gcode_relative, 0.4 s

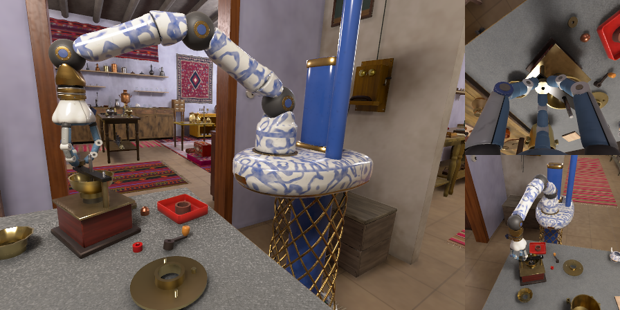R 648 -90 977, -1 2 -100, -54 84 2, 20, tips 0 -16 146, 16 8 147, -18 10 146. Base. Camera 641 644 1140, -52 -83 -22, -85 53 4

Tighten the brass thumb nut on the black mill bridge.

G91 G1 X-1.2 Y0.6 Z-0.5 A-0.8 B0.5 C-48.2 S4.3
M100 (thumb) 0.0 3.1 -2.1
M100 (index) -3.9 -2.0 -3.0
M100 (middle) 4.2 -2.3 -3.0
